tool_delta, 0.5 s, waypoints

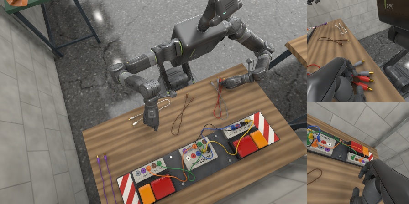R -17 740 135, 0 100 0, 2 0 -100, 15, tips 17 26 107, 17 68 108, 6 43 74, -10 40 66, -22 39 59. L 480 936 458, -14 92 37, 94 0 35, 15, tips 17 -25 106, 17 -68 108, 6 -44 74, -10 -40 66, -22 -39 59. Base. Camera 1781, -3 95 31, 100 4 0

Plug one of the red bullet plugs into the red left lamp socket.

R500500500500500500501t500499500i500500500m500500500r500500500l500500499 L491499516500500500501t500500500i500500500m500500501r500501499l501500499 B500500500
